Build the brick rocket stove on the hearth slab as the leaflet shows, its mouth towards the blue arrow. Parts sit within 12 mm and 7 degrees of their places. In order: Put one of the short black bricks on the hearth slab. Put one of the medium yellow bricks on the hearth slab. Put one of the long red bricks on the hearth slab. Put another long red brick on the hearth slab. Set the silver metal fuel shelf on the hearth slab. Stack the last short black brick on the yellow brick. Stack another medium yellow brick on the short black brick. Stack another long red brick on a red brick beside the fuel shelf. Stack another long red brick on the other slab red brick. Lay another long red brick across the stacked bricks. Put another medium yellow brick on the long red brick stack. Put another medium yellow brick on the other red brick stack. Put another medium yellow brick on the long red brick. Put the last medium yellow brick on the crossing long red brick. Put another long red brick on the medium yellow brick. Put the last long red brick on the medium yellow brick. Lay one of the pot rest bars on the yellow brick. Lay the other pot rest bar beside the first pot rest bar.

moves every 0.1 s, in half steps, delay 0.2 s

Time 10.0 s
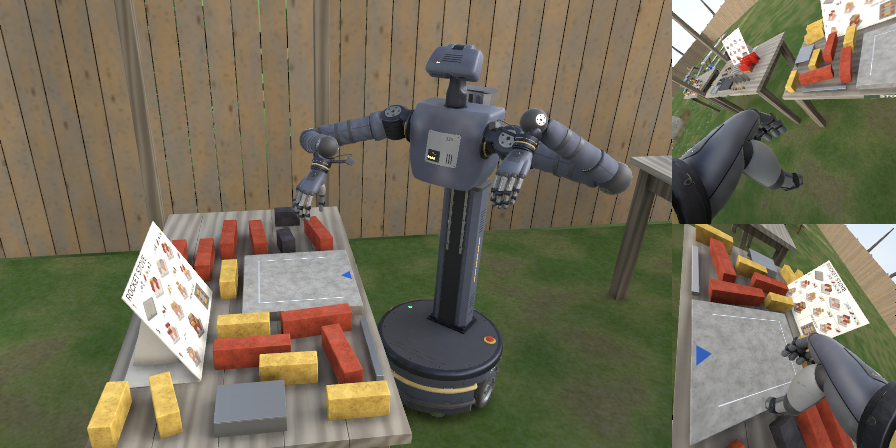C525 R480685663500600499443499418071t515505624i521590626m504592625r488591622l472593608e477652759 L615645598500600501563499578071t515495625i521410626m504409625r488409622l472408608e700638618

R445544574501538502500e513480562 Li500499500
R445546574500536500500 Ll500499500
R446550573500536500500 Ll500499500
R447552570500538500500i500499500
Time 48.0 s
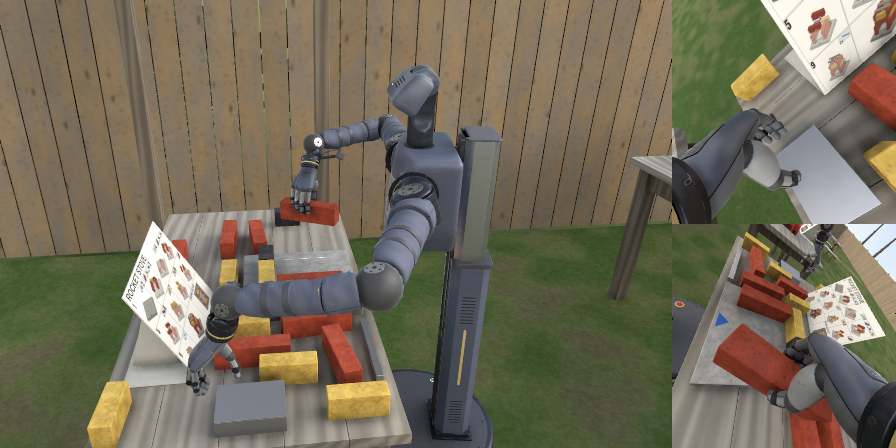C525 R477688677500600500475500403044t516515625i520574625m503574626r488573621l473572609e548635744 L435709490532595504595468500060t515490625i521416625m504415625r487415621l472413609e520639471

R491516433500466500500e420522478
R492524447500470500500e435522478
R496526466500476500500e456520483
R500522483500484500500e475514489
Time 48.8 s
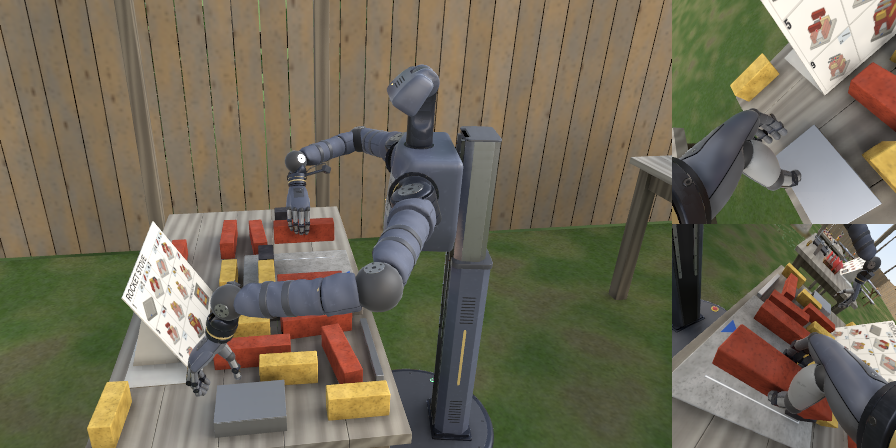C525 R474696658501600500512500401044t515515625i520574625m503574626r488574621l472573609e523644737 L435709490532595504595468500060t515490625i521416625m504415625r487415621l472413609e520639471

hold
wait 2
R503490498
hold
hold
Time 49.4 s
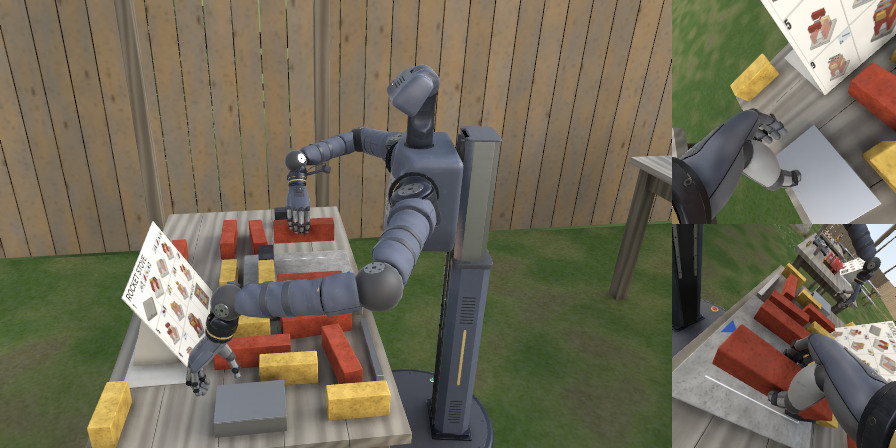C525 R474696658501600500512500401044t515515625i520574625m503574626r488574621l472573609e523644737 L435709490532595504595468500060t515490625i521416625m504415625r487415621l472413609e520639471

hold
R503502498500498503500
R507518495
R507544495501498502500
R503564498
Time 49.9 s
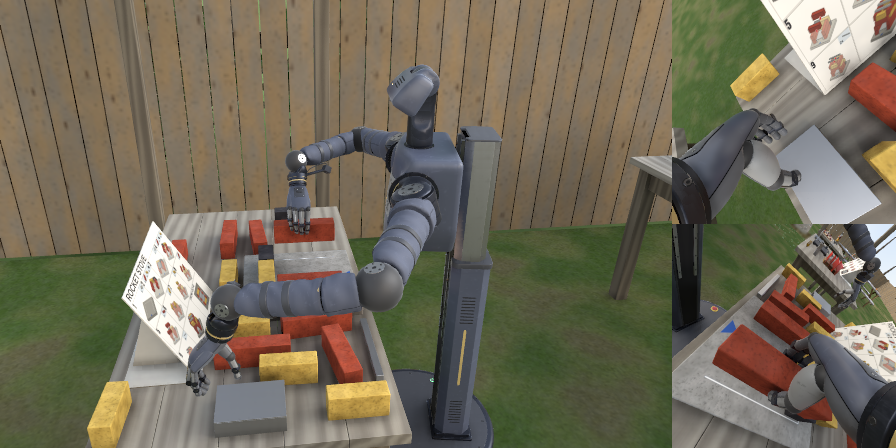C525 R474697658500600500513500401044t515515625i520574625m503574626r488574621l472573609e524644737 L435709490532595504595468500060t515490625i521416625m504415625r487415621l472413609e520639471

R502574499
R502570499e495520493
R502546499t497532491m501489496r500496500e498512497
R502518499e499506498
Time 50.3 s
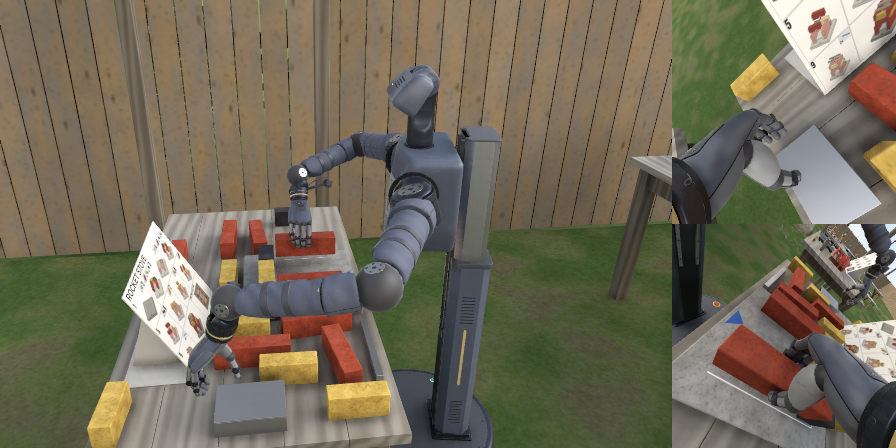C525 R475711657500600500513500401044t515515625i520574625m503574626r488574621l472573609e523649736 L435709490532595504595468500060t515490625i521416625m504415625r487415621l472413609e520639471

R502500499
hold
hold
R502500499t498525495i500488498m501492498l500499500 L503532500
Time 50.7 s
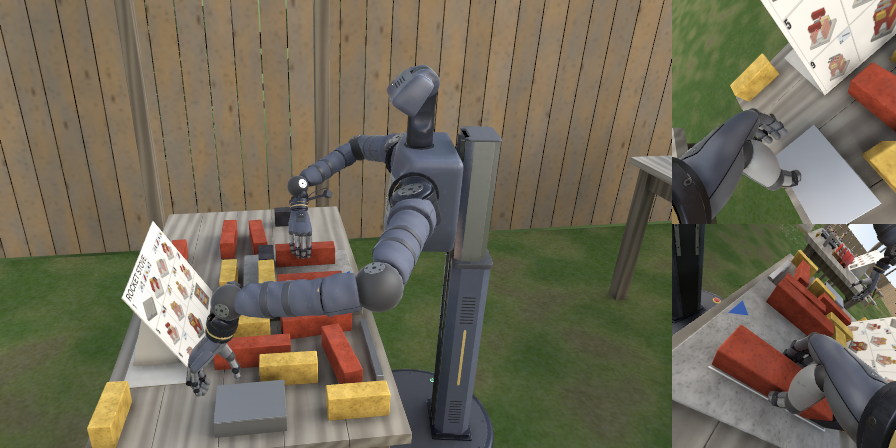C525 R475718657499600500513500401044t514514624i520573625m504573626r487574622l472573609e523651735 L435709490532595504595468500060t515490625i521416625m504415625r487415621l472413609e520639471

R502498499t499509499i500496499m500497499r500499500 L504564502500502497500
Rt500499500i500501500m500501500r500501500l500501500 L504574502e480516510
R502494499t500499500i500503500m500503500r500503500l500503500 L503564500501500494500e478512511
R500472500t500498500i500504500m500504500r500504500l500504500 L507544500502500486500
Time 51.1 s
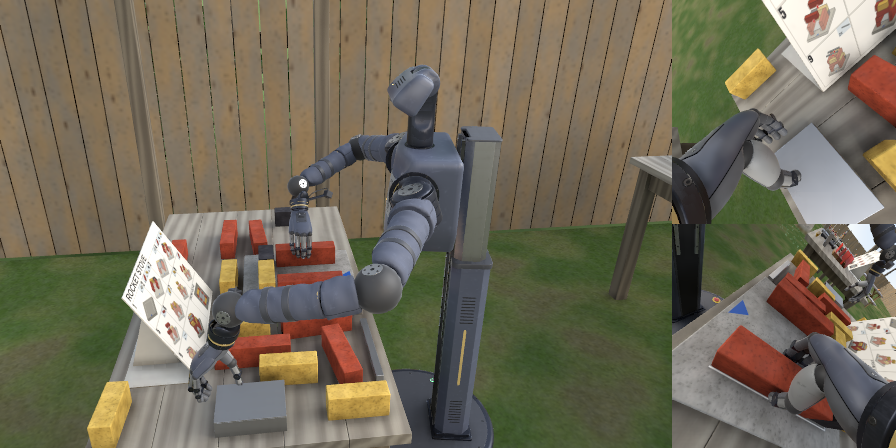C525 R475718657499600500513500401045t514513624i520573625m504573626r487573622l472573609e523652735 L436716490533594504595467500060t515490625i521416625m504415625r487415621l472413609e519641472

R500450500500502500500t500498500i500505500m500505500r500505500l500505500 L511528502503500476500
R499440506500510500500t501492499i500512500m500512499r500512500l500514500 L513516501502500472500
R498444511500520500500t501490499i500513500m500513499r500514500l500515499 L511512502502500472500
R496458522500530500500t501494500 L510506503503500473500
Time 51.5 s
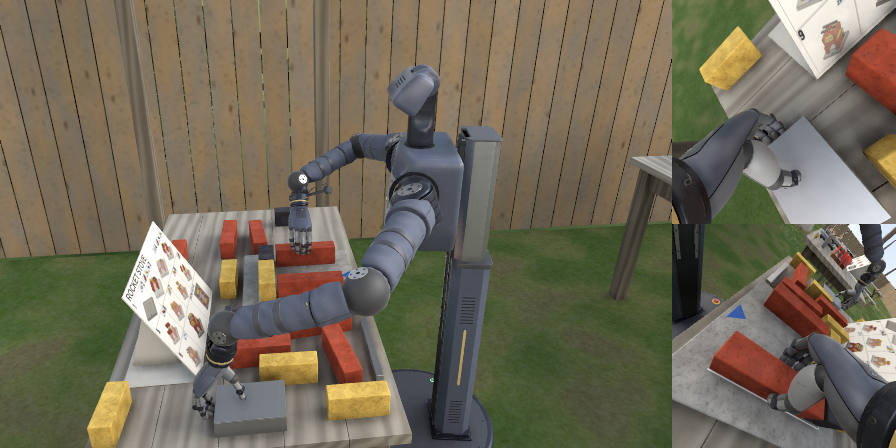C525 R475713657499600500513500401053t514510625i520577625m504577626r487577622l472577609e523649736 L437726490542591505591458499060t515490625i521416625m504415625r487415621l472413609e513643475

R493472532499536498500t500499500 L507502503502500479500
R491480539499540498500 L504500499501500487500
R490486541500540500500
R491490543500538500500
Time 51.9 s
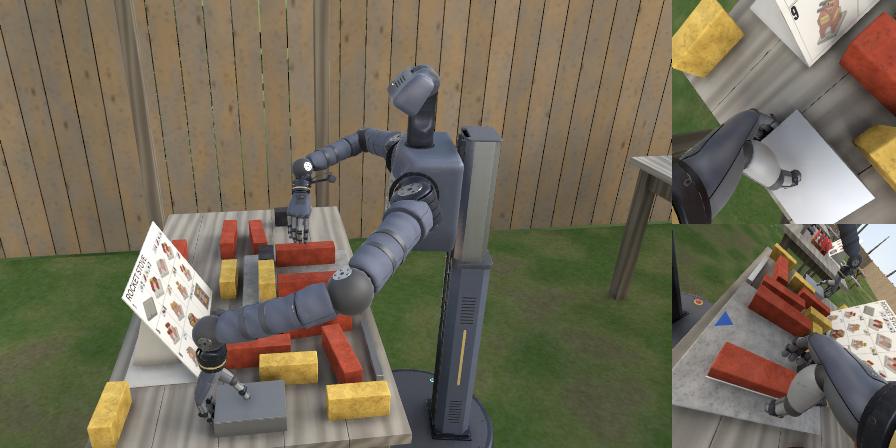C525 R474703662499600500493500400073t515502624i520590625m504590625r487591622l472592608e530644739 L440728491559581507581441498060t515490625i521416625m504415625r487415621l472413609e506646479

R491492543500538500500
R490494544500538500500
R489494543500538500500
R489496543500538500500
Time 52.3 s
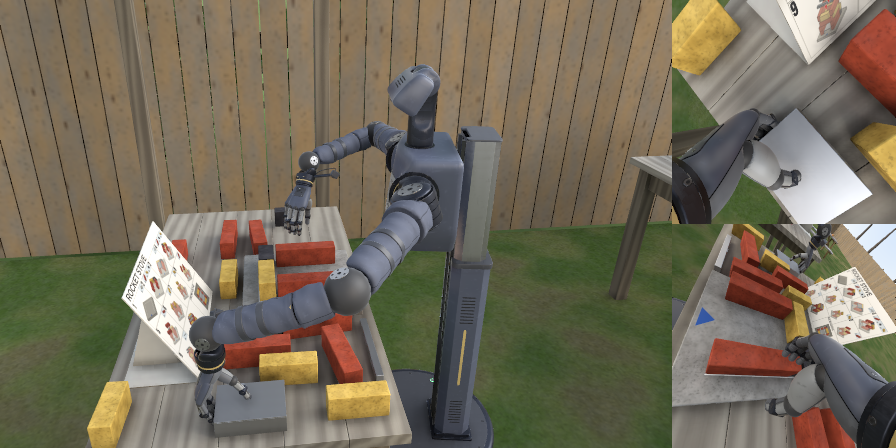C525 R472701671499600500464500407072t515503624i520590625m504590625r487591622l472592608e539640742 L440728491560579507580440498060t515490625i521416625m504415625r487415621l472413609e505646480

R491496543500538500500
R491498543502538499500
R490498544502538499500
R490498544501538502500
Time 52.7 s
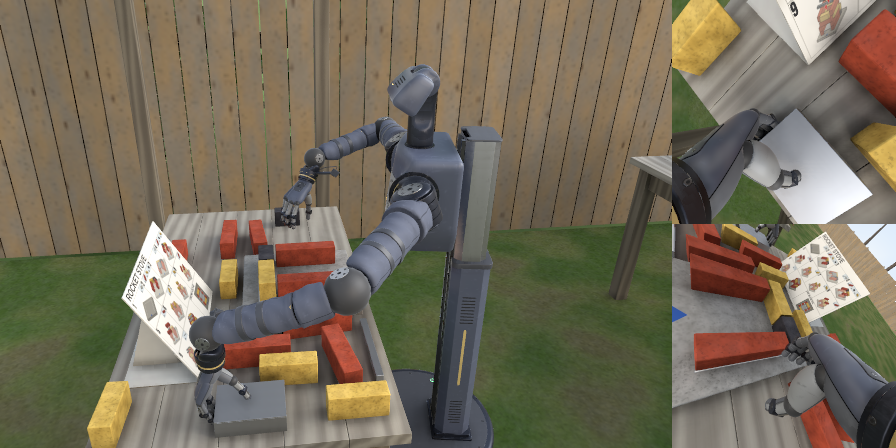C525 R469700680500600500439500421072t515503624i520590625m504590625r487591622l472592608e547637743 L440728491560579507580440498060t515490625i521416625m504415625r487415621l472413609e505646480

R490498544501538502500
R489500543500538500500
R489500543500540500500
R490500544500540500500
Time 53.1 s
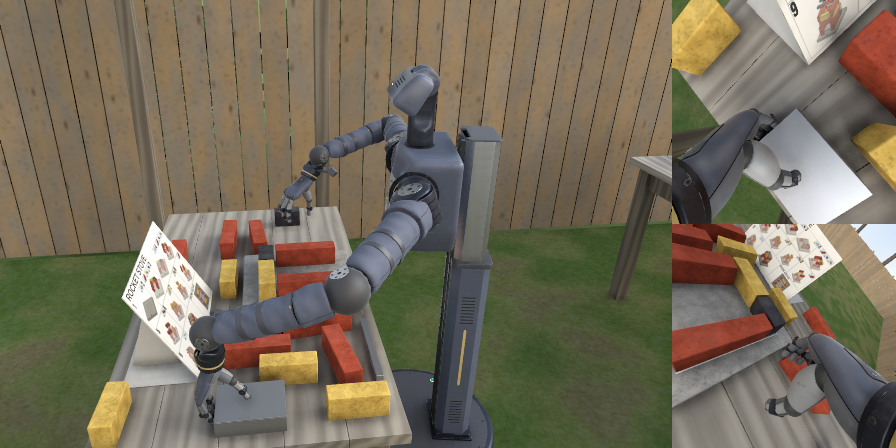C525 R467700689500600501419500441072t515503624i520590625m504590625r487591622l472592608e553634744 L440728491560579507580440498060t515490625i521416625m504415625r487415621l472413609e505646480

R491500543500538500500
R490502544500538500500
R490502544500538500500
R489502543500538500500
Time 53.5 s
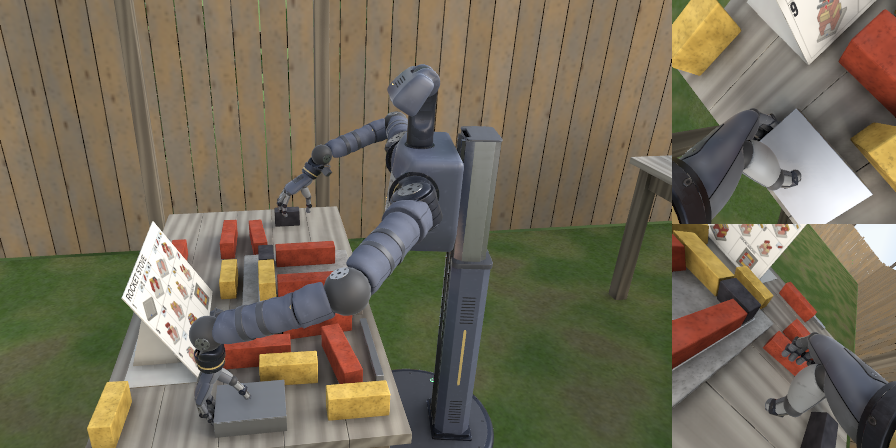C525 R465700699500600500406500467072t515503624i520590625m504590625r487591622l472592608e556632744 L440728491560579507580440498060t515490625i521416625m504415625r487415621l472413609e505646480

R489502543500540500500
R491502543500540500500
R491504543500538500500
R490504544502538499500
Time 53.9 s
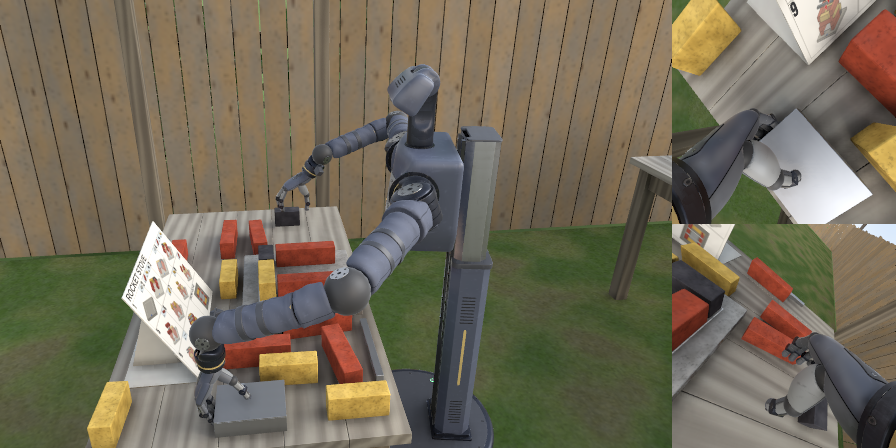C525 R462700708500600500400500495072t515503624i520590625m504590625r487591622l472592608e557632744 L440728491560580507580440498060t515490625i521416625m504415625r487415621l472413609e505646480

R489504543502538499500
R489504543500538500500
R489504543501538502500
R490504541501538502500
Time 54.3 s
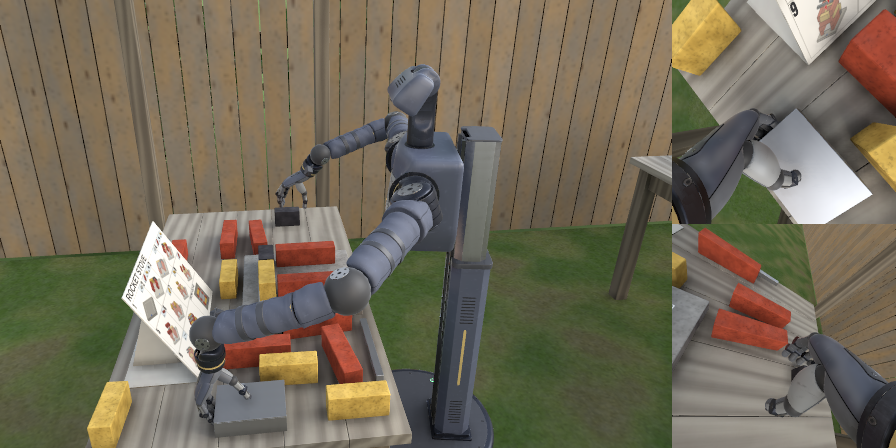C525 R460701717501600500403501523072t515503624i520590625m504590625r487591622l472592608e555632744 L440728491560580507580440498060t515490625i521416625m504415625r487415621l472413609e505646480

R491504543500540500500
R490504544500540500500
R489506543500538500500
R490508541502538499500
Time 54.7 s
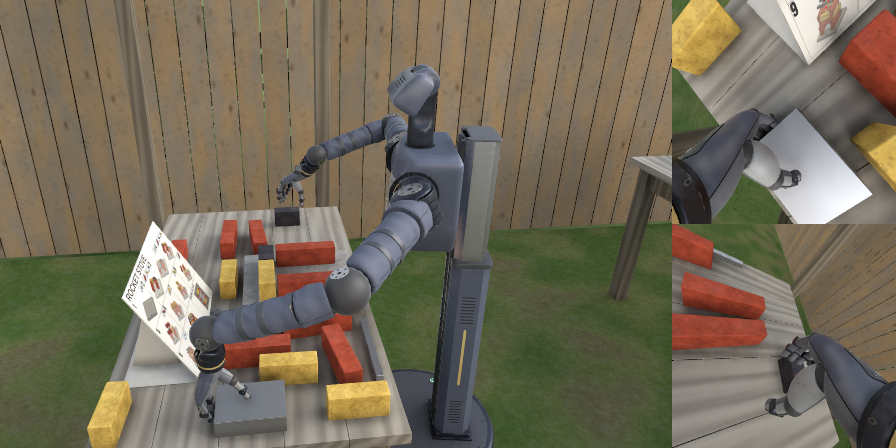C525 R458702727500600500414500550072t515503624i520590625m504590625r487591622l472592608e553634744 L440728491560580507580440498060t515490625i521416625m504415625r487415621l472413609e505646480

R491508543502538499500
R490508541500538500500
R489508543500538500500e469506498
R489510543500538500500
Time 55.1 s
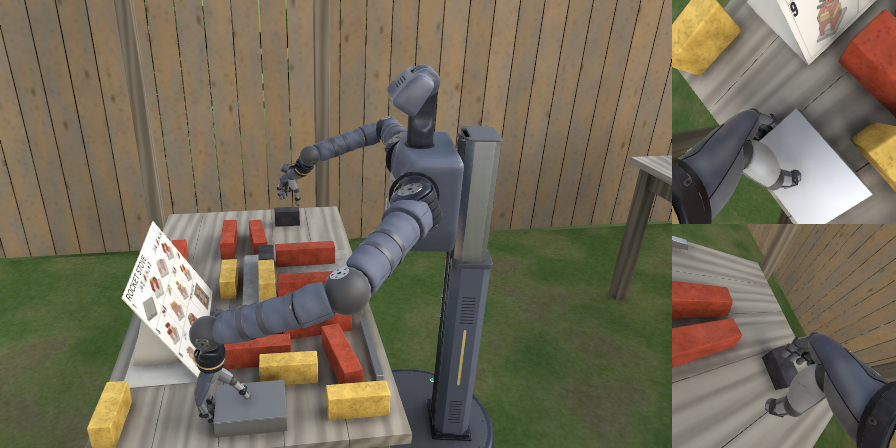C525 R456703736500600500431500573072t515503624i520590625m504590625r487591622l472592608e548637743 L440728491560580507580440498060t515490625i521416625m504415625r487415621l472413609e505646480

R490510541501538502500
R492514540502538499500
R491516539500538500500
R492520533500536500500
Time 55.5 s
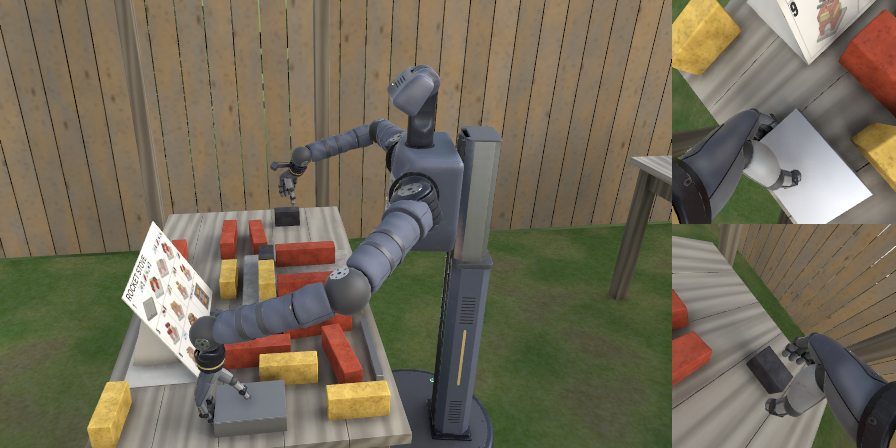C525 R453706745500600500455500589072t515503624i520590625m504590625r487591622l472592608e542639742 L440728491560579507580440498060t515490625i521416625m504415625r487415621l472413609e505646480

R494520529500532500500
R496518518502524499500
R497514510502516499500
R500508503501508502500
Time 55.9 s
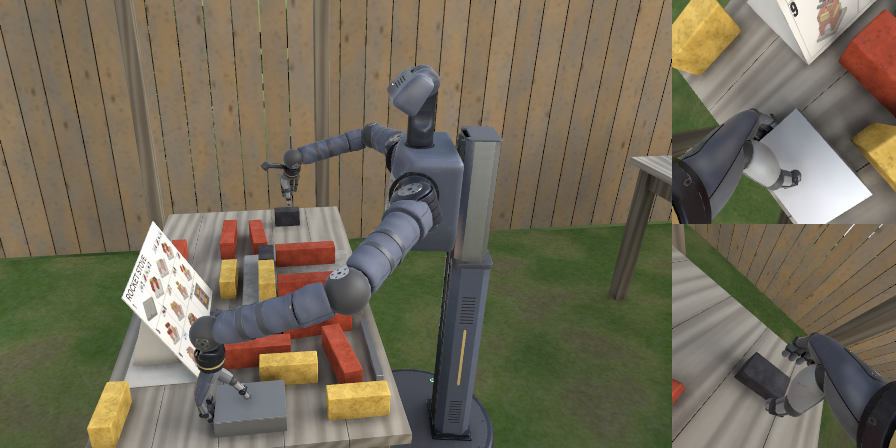C525 R451709752500600499480501598072t515503624i520590625m504590625r487591622l472592608e535642741 L440728491560580507580440498060t515490625i521416625m504415625r487415621l472413609e505646480

R501502502
hold
hold
Lt500496500i500505500m500505500r500505500l500504500
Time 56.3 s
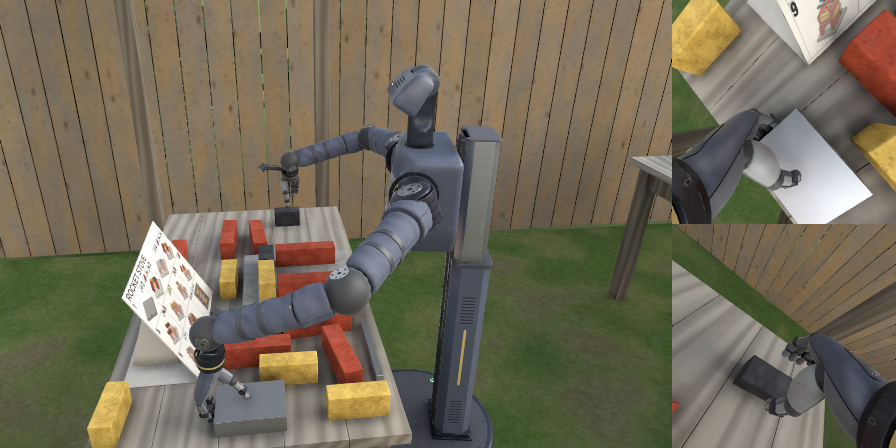C525 R451712754500600500488500599072t515503624i520590625m504590625r487591622l472592608e533644740 L440728491560580507580440498060t515490625i521416625m504415625r487415621l472413609e505646480

hold
R500500500 Lt500496500m500505500r500505500l500504500
Lt500496500i500505500m500505500r500505500l500504500
Lt500496500i501505500m500505500r500505500l500504500
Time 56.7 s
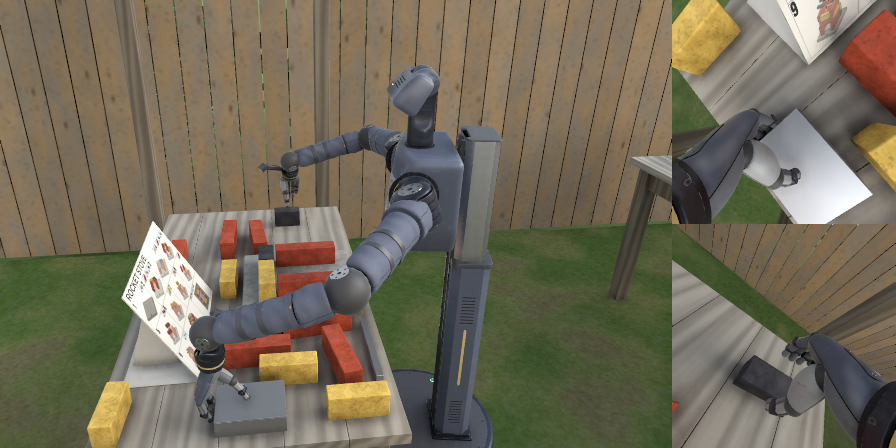C525 R451712754500600500488500599072t515503624i520590625m504590625r487591622l472592608e533644740 L440728491560579507580440498053t515487625i520420625m504420625r487419622l473417610e505646480

Lt500496500i501500500m500505500r500505500l500504500
Lt500496500i500499500m500505500r500505500l500504500
L501498502t500496500m500505500r500505500l500504500
Lt500496500m500505500r500505500l500504500
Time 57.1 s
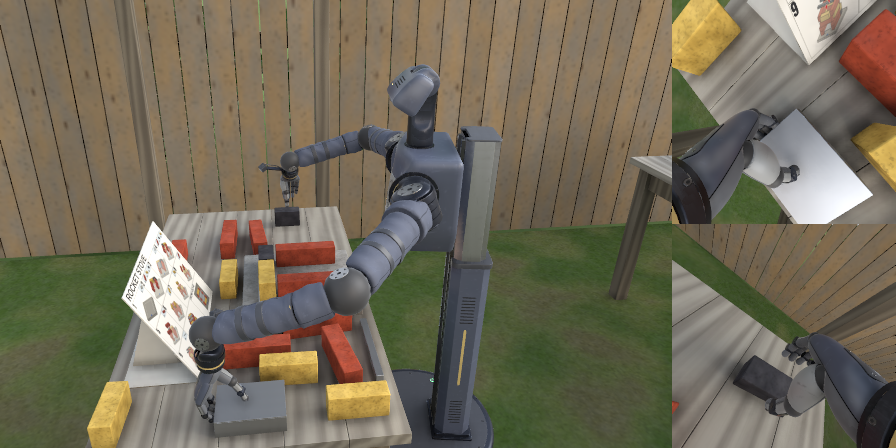C525 R451712754500600500488500599072t515503624i520590625m504590625r487591622l472592608e533644740 L440728491560579507580440498044t515483625i521422626m504425625r487425622l473421609e505646480

Lt500495500m500505500r500505500l500504500
Lt500495500m500505500r500505500l500498500
Lt500495500m500505500r500505500
Lt500495500m500505500r500505500
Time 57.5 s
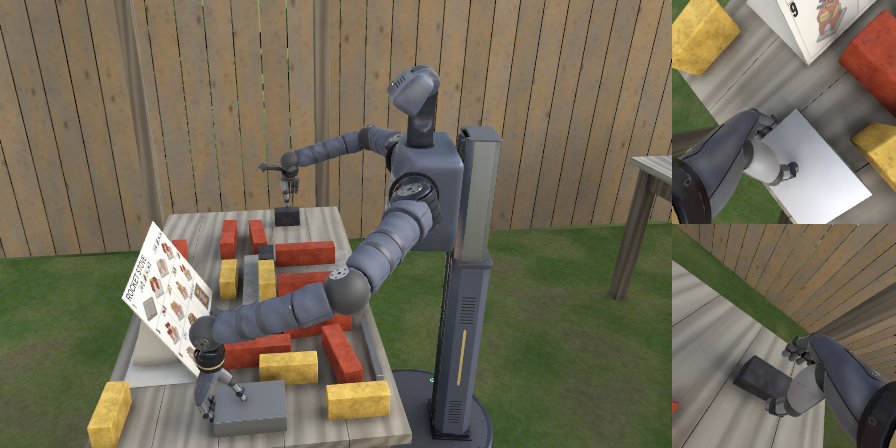C525 R451712754500600500488500599072t515503624i520590625m504590625r487591622l472592608e533644740 L440728491560579507580440498037t515478625i521421626m504432625r487431622l473425609e505646480

Lt500500499m500505500r500505500
Lm500505500r501500500l500499500
Lt500501500m500505500r500499500
Lm500505500
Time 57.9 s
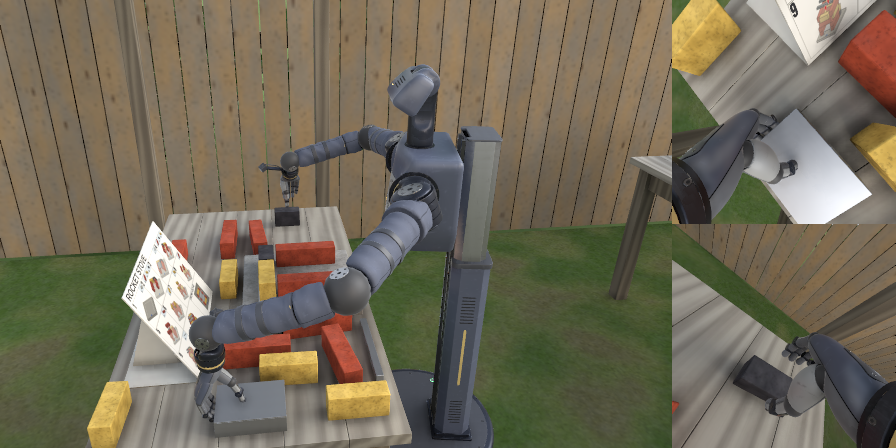C525 R451712754500600500488500599072t515503624i520590625m504590625r487591622l472592608e533644740 L440727491560579507580440498032t515476624i521421626m504438625r487436622l472422609e505646480

Lt500494499i500504499m500501499r500501500l500499500
Lt501482495i500510498m500504497r500503499
Lt503472490i500515497m500506496r500504499l500501500
L503494500t503472490i500513498m500507497r500504499l500501500
L504484502i500512498m500508497r500504499
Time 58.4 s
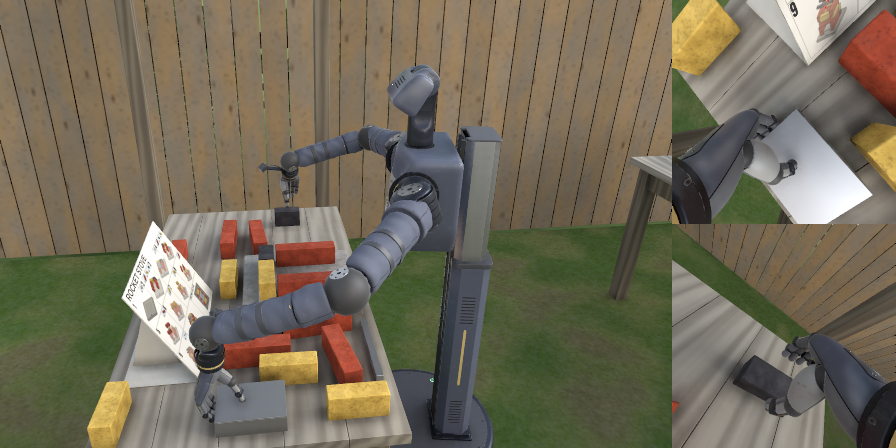C525 R451712754500600500488500599072t515503624i520590625m504590625r487591622l472592608e533644740 L440728491561579507580439498026t515474624i521425625m504441625r488436622l472421610e505646480

L511470502500500507500m500507498r501504499
L518454502499500513500t502477491i500511498m500507498r501504499
L528444502500500517500t502480493i500511498m501507498r500504499
L538442505498500521500t501484494m501510496r500504499
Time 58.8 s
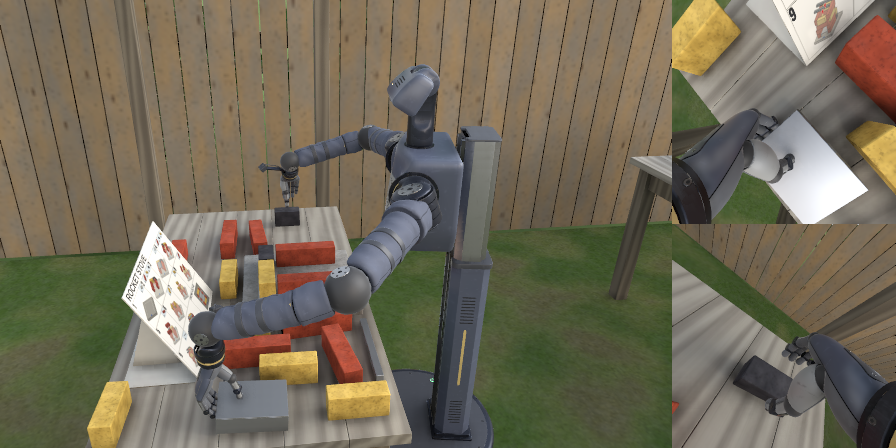C525 R451712754500600500488500599072t515503624i520590625m504590625r487591622l472592608e533644740 L441724491561579507579439498011t516465622i521431623m504445623r488439621l472422610e506645479

L543444506499500526500m501512495
L547446508498500528500t500488496i500507499m501514494r500504499
L547452508497500527500i500504500m501515493
L549458509497500527500t500489496i500504500m500516492r500504499
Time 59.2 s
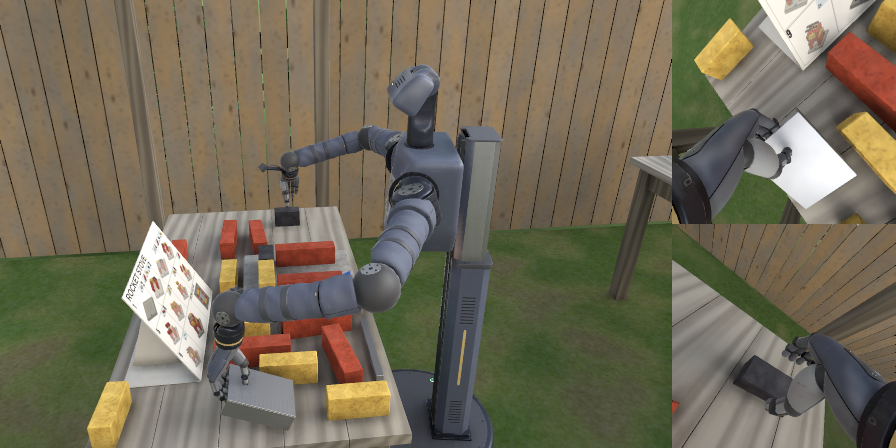C525 R451712754500600500488500599072t515503624i520590625m504590625r487591622l472592608e533644740 L449713492550587506587450499000t517455619i521439622m504445625r488442620l472422610e521638471

L547462508497500527500t499487495i499504499m499518491r501504499
L547468508497500527500i499504499
L542476507499500526500t498485493m497518490
L535480507498500521500i500506498m501518490r500499501e566486499
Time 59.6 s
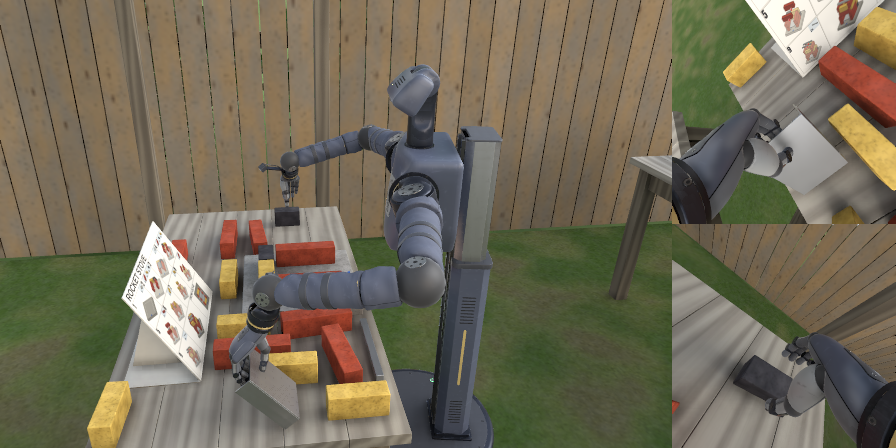C525 R451712753500600500488500599072t515503624i520590625m504590625r487591622l472592608e533644740 L458705493531595504595469500000t518456621i521441623m508446626r488445620l472422610e541632467

L522470504499500516500t498484493i500508497
L507450503m500513493
L501452502t495482492i500510497m501510494r499500500
L498470501m501511494
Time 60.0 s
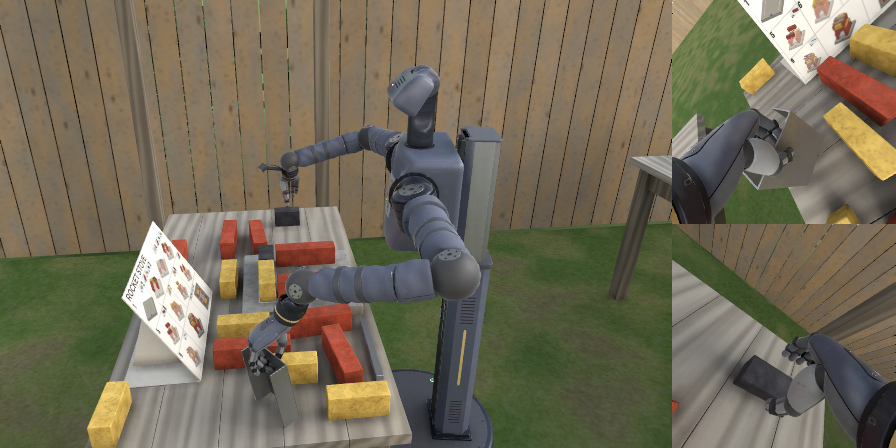C525 R451712753500600500488500599072t515503624i520590625m504590625r487591622l472592608e533644740 L465701494515599502599485500000t520457622i520440624m504453624r488446620l472422610e555628467

hold
Lt494482492i501512496m502513493r500501500
hold
L501484502
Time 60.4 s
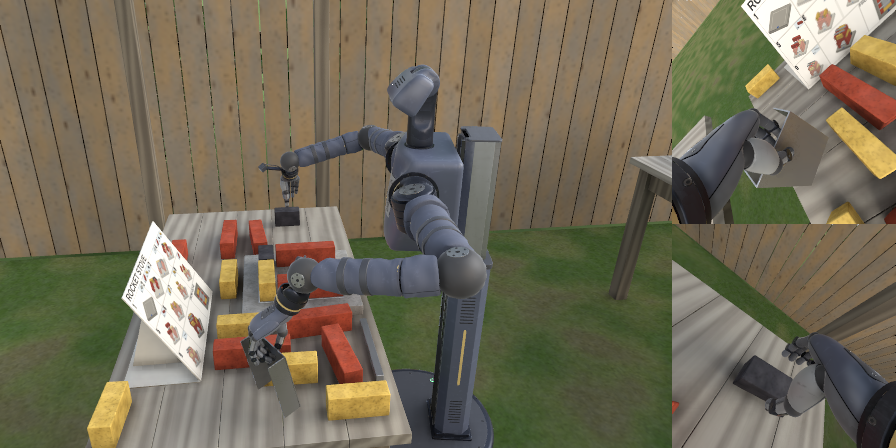C525 R451712754500600500488500599072t515503624i520590625m504590625r487591622l472592608e533644740 L465695494515599502599485500000t519456622i520440624m503453625r488446620l472422610e557628467

L503466500t493481491
L501452502500506500500t493480490i499510496m501514491r500501500
L502448503500518500500
L500446507498528501500
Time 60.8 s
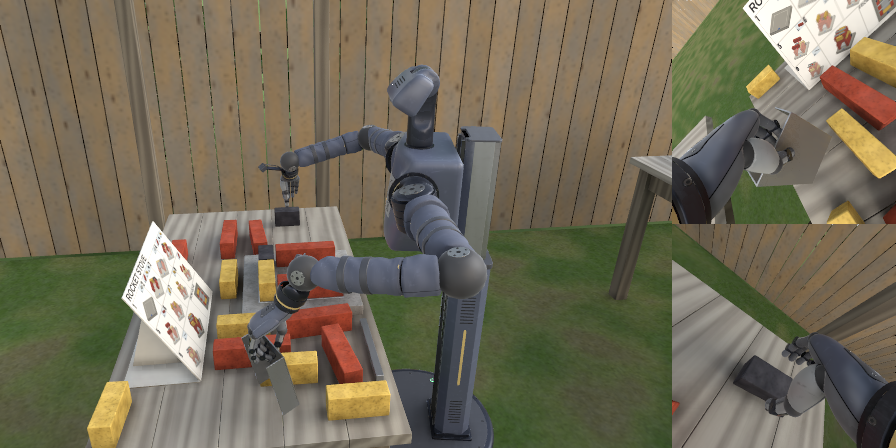C525 R451712753500600500488500599072t515503624i520590625m504590625r487591622l472592608e533644740 L465692494515599502599485500000t519457623i521441624m504452626r488447620l472422610e557628467

L498444511498534501500t492481490r500501500
L498444518500538500500
L500444524500538500500
L501448532500538500500t491481491r500501500
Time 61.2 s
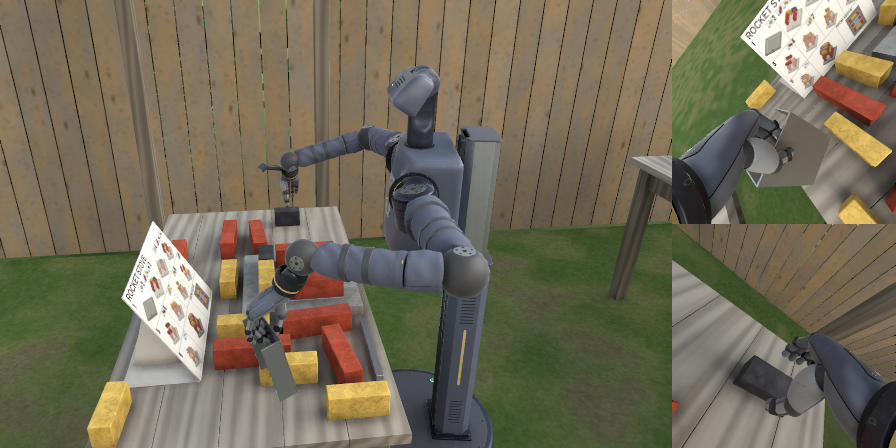C525 R451712753500600500488500599072t515503624i520590625m504590625r487591622l472592608e533644740 L465682495515599499597485482000t519457623i521440624m505452626r488448620l472422610e558628467

L501452536500538500500
L499456540500538500500
L500460544500538500500
L501466549502538499500t490481490m501515491r500501500
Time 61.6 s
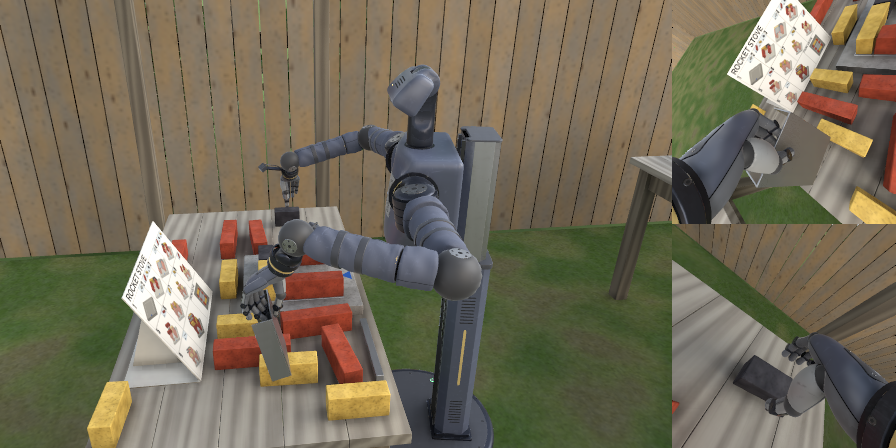C525 R451712754500600500488500599072t515503624i520590625m504590625r487591622l472592608e533644740 L465672501514599495588486455000t519457623i521441624m505452626r488449620l472422610e554629466

L500470552502538499500
L498472553500538500500
L500476554500538500500t489481490m502515490r500501500
L500478554500538500500
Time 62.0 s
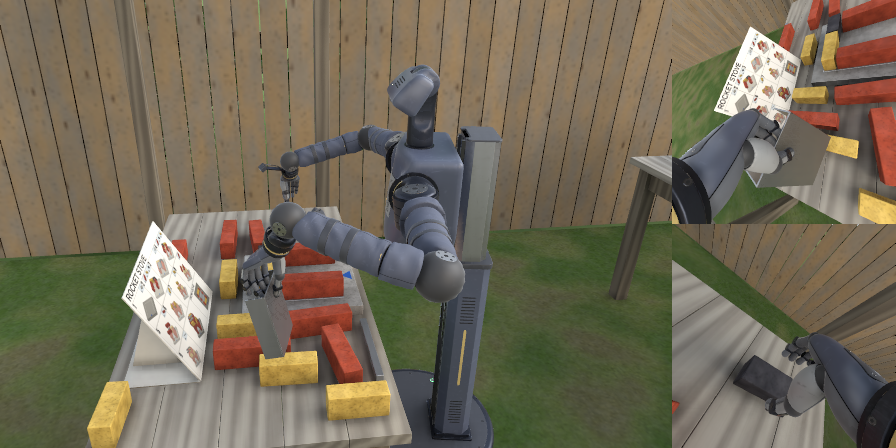C525 R451712754500600500488500599072t515503624i520590625m504590625r487591622l472592608e533644740 L465665511512599492572486432000t518457623i520440624m504452626r488450620l472422610e546630466

L501480556500538500500
L501482556500536500500
L501486556500536500500
L501486556502538499500m502516489r500501500e448498513
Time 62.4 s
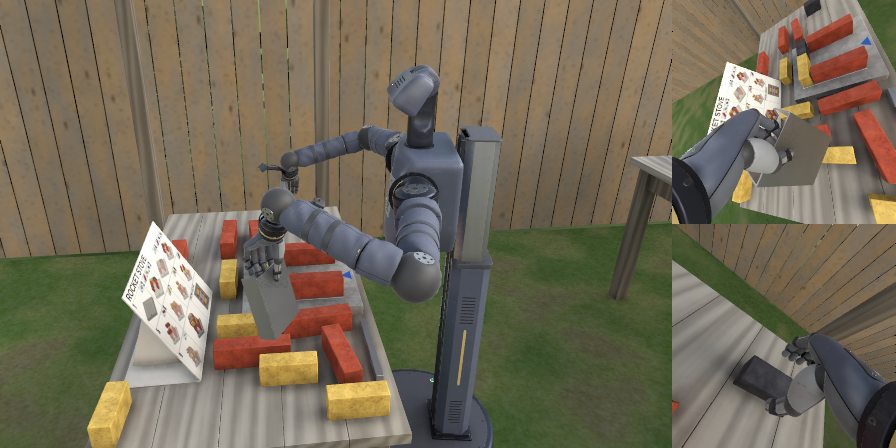C525 R451712754500600500488500599072t515503624i520590625m504590625r487591622l472592608e533644740 L464661522509599488549486414000t518457623i520440624m503452626r488451620l472422610e535631467

Re500494500 L501486556502538499500e447496516
L501488556500538500500e444498521
L502492558500538500500e445502520
L502492558500538500500
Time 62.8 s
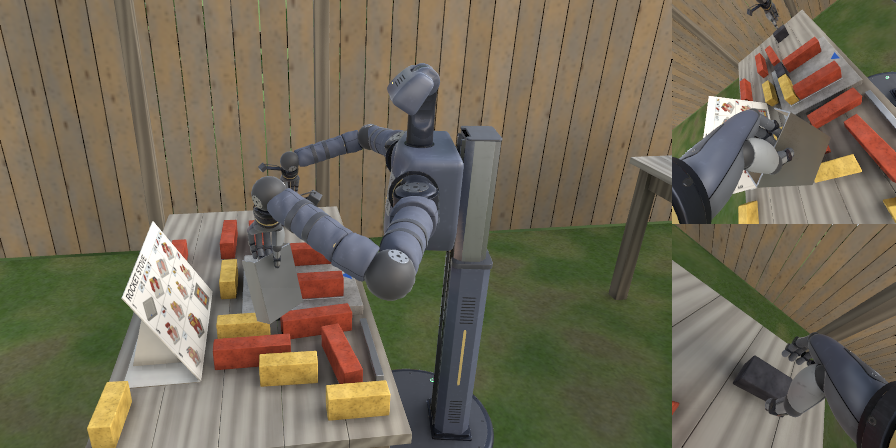C525 R451711754500600500488500599072t515503624i520590625m504590625r487591622l472592608e532643740 L464659534505599487523486404000t518457623i520440624m504452626r488451620l472422610e523630470

L499492557501538502500
L501492556501538502500
L501494556500538500500
L501496556500538500500
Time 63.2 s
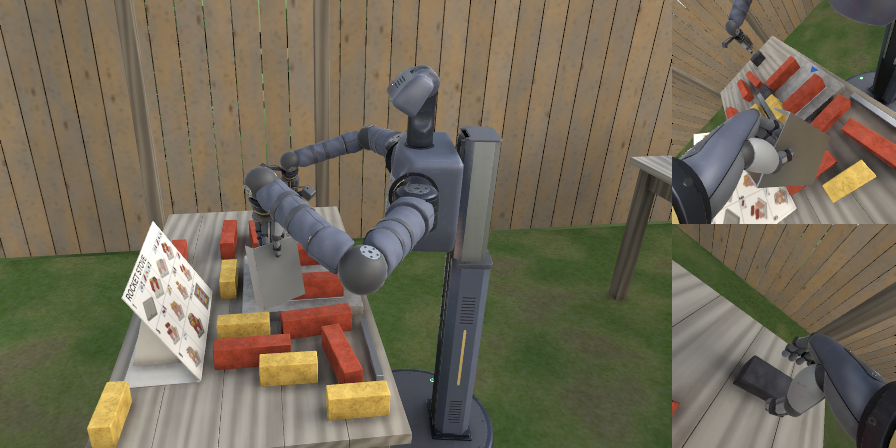C525 R451712754500600500488500599072t515503624i520590625m504590625r487591622l472592608e533643740 L464658546501599486495486401000t518457623i520440624m504452626r488452620l472422610e511631475

L501496556500536500500
L501496556500536500500
L502496558500538500500e447496546
Re500494500 L501498556500538500500e449494549
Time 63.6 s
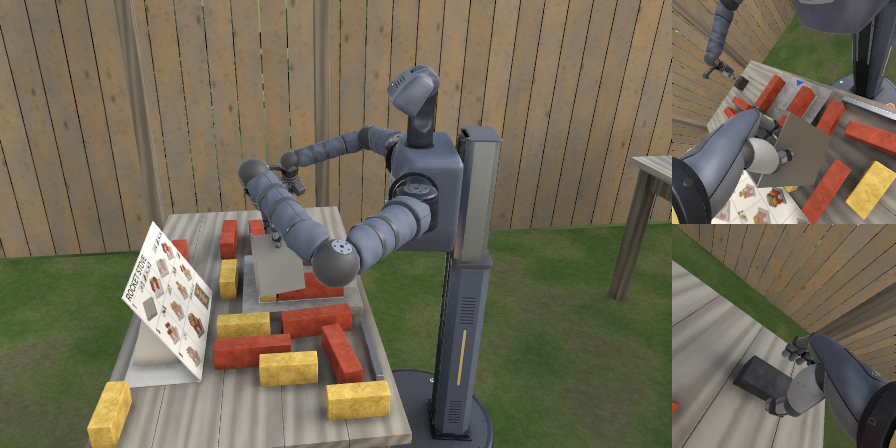C525 R451712754500600500488500599072t515503624i520590625m504590625r487591622l472592608e533643740 L463658558497599486468486406000t518457623i520440624m504452626r488452620l472422610e498631483

L502498555500538500500e451498552
L502498555500538500500e452504554
L501498556500538500500e456498556
L501500556502538499500
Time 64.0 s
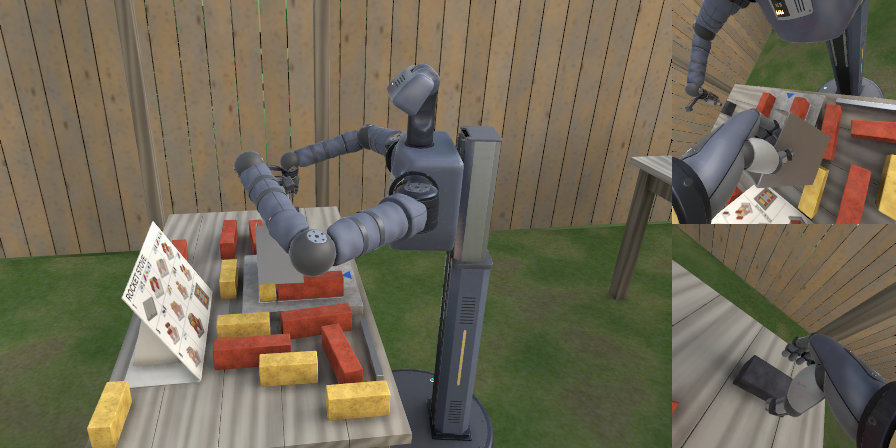C525 R451712754500600500488500599072t515503624i520590625m504590625r487591622l472592608e532643740 L463659570493599488443486419000t518457623i520440624m504452626r488452620l472422610e486631494

L501500556501538502500
L502500555501538502500
L502502555500538500500
L501502553500538500500
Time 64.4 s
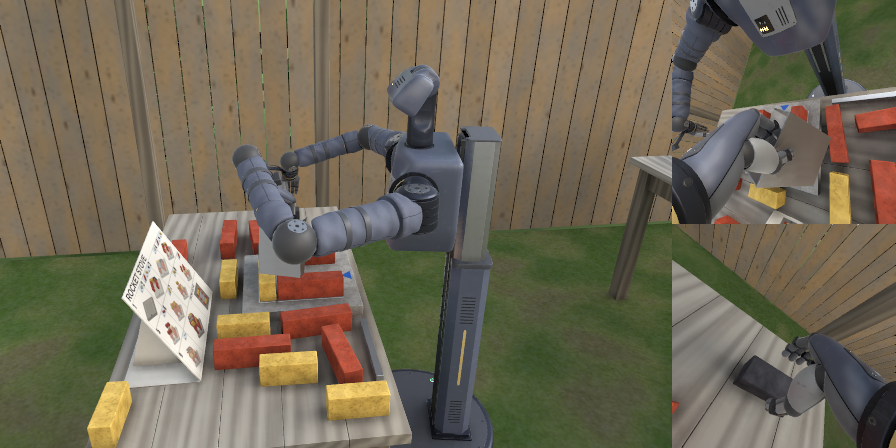C525 R451712754500600500488500599072t515503624i520590625m504590625r487591622l472592608e532643740 L462660582490599491422486438000t518457623i520440624m504452626r488452620l472422610e477632507

L500502554500538500500
L502502555500538500500e474496570
L502504555501538502500e482474564
L501504553501538502500e485470565
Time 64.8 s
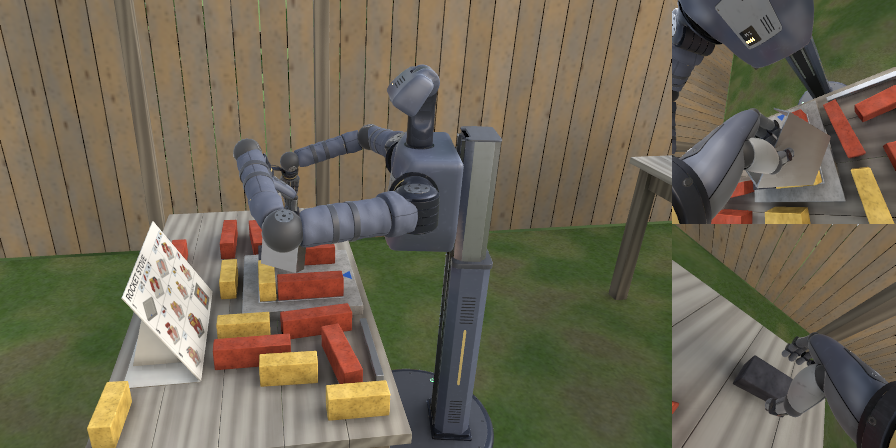C525 R451712754500600500488500599072t515503624i520590625m504590625r487591622l472592608e532643740 L462661594488599494408487463000t518457623i520440624m504452626r488452620l472422610e470632521

L501504553500538500500e489466564
L501504553500538500500e493458566
L500506554501538502500e497458568
L501506553501538502500e500466572
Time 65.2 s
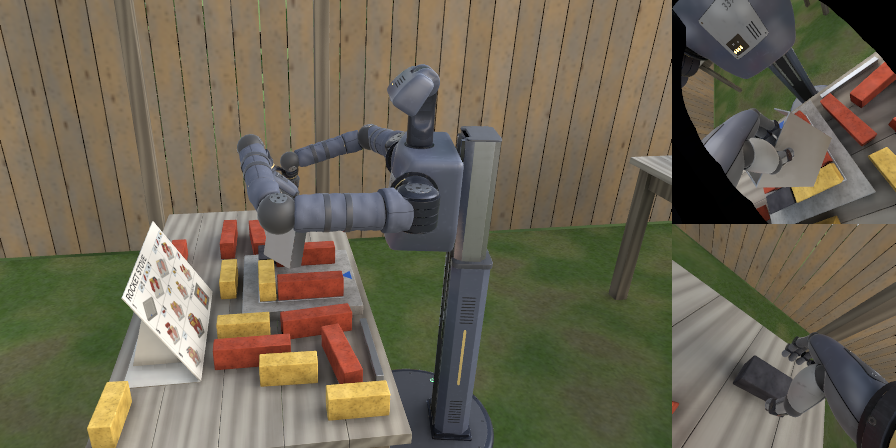C525 R451712754500600500488500599072t515503624i520590625m504590625r487591622l472592608e532643740 L462663606487599498401487490000t518457623i520440624m504452626r488452620l472422610e466627536

L500508552500538500500e502476572
L500508552500538500500e505484573
L502512550500538500500e510482572
L501514546501536502500e510486569
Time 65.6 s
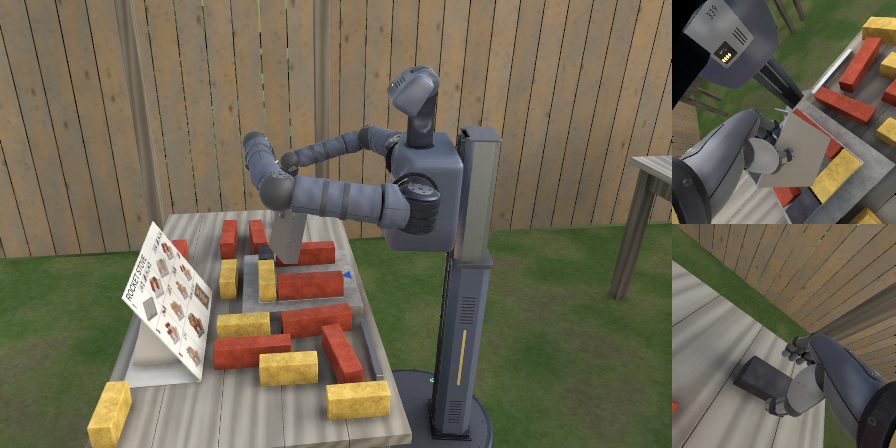C525 R451712754500600500488500599072t515503624i520590625m504590625r487591622l472592608e532643740 L462666618487599502403487518000t518457623i520440624m504452626r488452620l472422610e466620551

L500516542501532502500e510498562
L501516532501528502500e509502547
L500516517500520500500t489480489i501510496m501517488r500501500e507506530
L500510507498512501500e504504516
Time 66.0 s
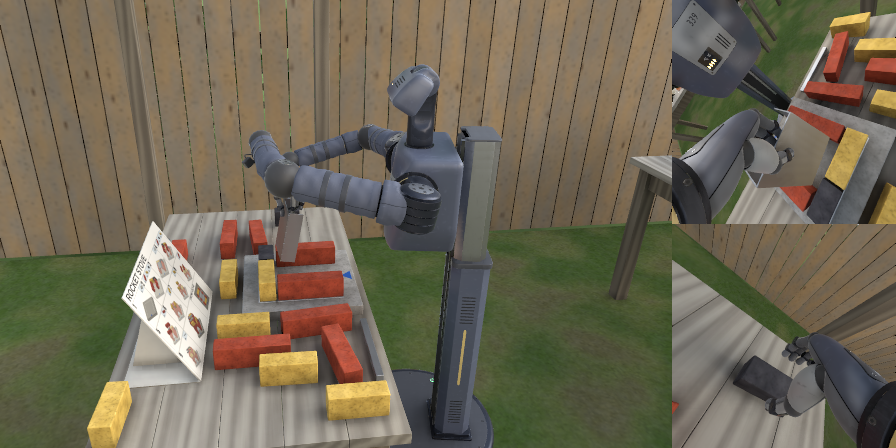C525 R451712754500600500488500599072t515503624i520590625m504590625r487591622l472592608e532643740 L461670628488599505411487543000t518457623i520440624m504452626r488452620l472422610e468619566

Le502502506
L502494499501502502500i500508497r500501500
hold
hold
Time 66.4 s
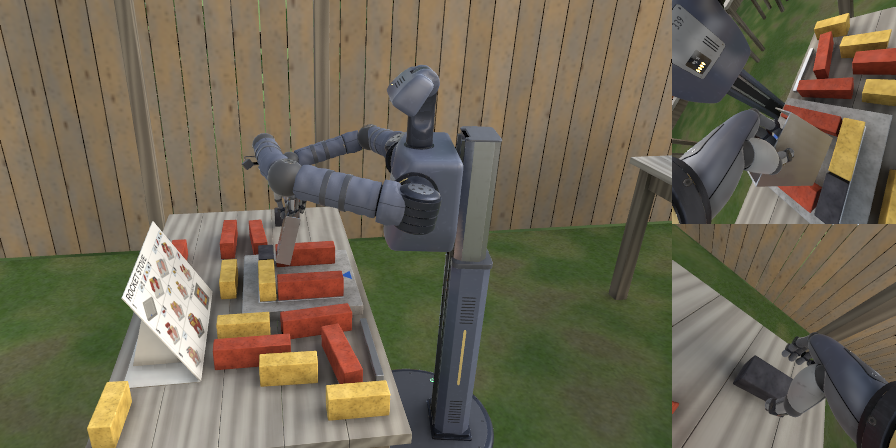C525 R451712754500600500488500599072t515503624i520590625m504590625r487591622l472592608e532643740 L461673631489599505416487552000t518457623i522441624m504452625r488452620l472422610e469620570

Lr500499500
L502498499500498500500
L503514498500492500500
L504534495500486500500r500501500
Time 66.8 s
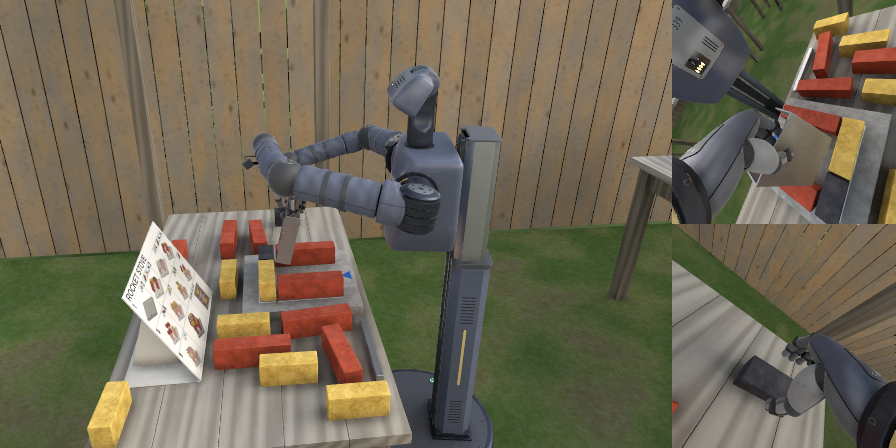C525 R451712754500600500488500599072t515503624i520590625m504590625r487591622l472592608e532643740 L461673631488599506416487553000t518457623i522440624m504453625r488453620l472422610e469620570

L504550495e495528489
L503558498502496499500e497526495
L502562499r500499500e497536500
L500558500e497548500
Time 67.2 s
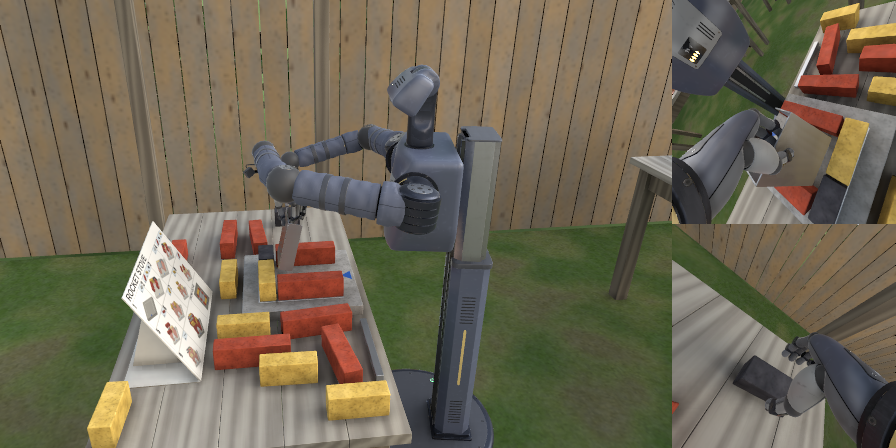C525 R451712754500600500488500599072t515503624i520590625m504590625r487591622l472592608e532643740 L461680630488599505413487547000t518457623i522440624m504453625r488453620l472422610e468624568

L503542500e500540500
L504520499501500502500
L513504501501498504500r500501500
L524496503500496507500
